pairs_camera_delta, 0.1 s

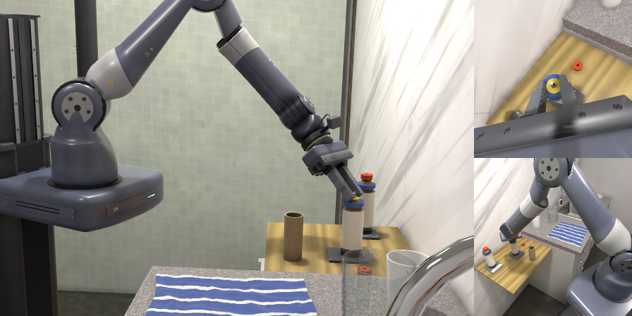R 248 76 1224, 50 80 -32, -69 15 -71, 23. Base. Camera 476, 1 -98 -21

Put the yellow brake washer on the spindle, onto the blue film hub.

position x=+0 y=-2 z=-1 rotation rx=+0.1 ry=+0.0 rz=+0.2 grip=-9 | base forward=+0 left=+0 turn_left=+0.0
